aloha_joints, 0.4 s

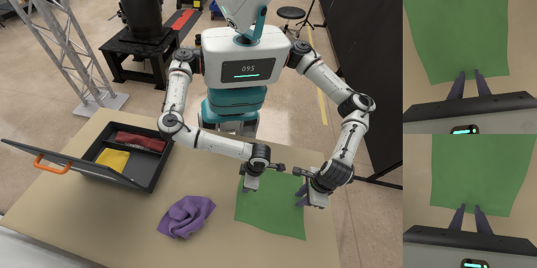R joints 81 15 -92 84 -98 85 1, 472 -29 30, -1 0 -100, 93 -36 -1, 30. L joints 77 28 -83 72 79 -88 -67, 551 173 29, -1 0 -100, -93 36 1, 30. Torso joints 395. Base. Camera 746 -230 780, -61 4 -79, 10 99 -2
[1.338, 0.484, -1.448, 1.265, 1.379, -1.533, -1.171, 0.24, 1.407, 0.259, -1.603, 1.459, -1.712, 1.484, 0.010, 0.23, 0.395, 0.000, 0.000, 0.000]

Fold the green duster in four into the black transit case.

[1.331, 0.464, -1.451, 1.230, 1.367, -1.516, -1.185, 0.24, 1.399, 0.256, -1.609, 1.436, -1.723, 1.471, -0.008, 0.23, 0.395, 0.000, 0.000, 0.000]
